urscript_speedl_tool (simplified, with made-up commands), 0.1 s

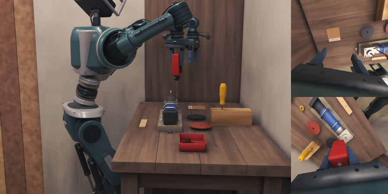R 156 160 1782, 0 100 1, -82 0 57, 42. L 263 170 2002, 0 100 -1, -45 0 -89, 78. Base. Camera 448, 0 18 98, 100 0 0

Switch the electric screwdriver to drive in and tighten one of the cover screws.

right: speedl(in_tool([-0.002, -0.002, 0.047, 0.00, 0.00, 0.00]), a=5)
right: rq_move(181)
left: speedl(in_tool([0.000, 0.000, 0.000, 0.00, 0.00, 0.00]), a=5)
left: rq_move(75)
set_base([0.000, 0.000, 0.00])
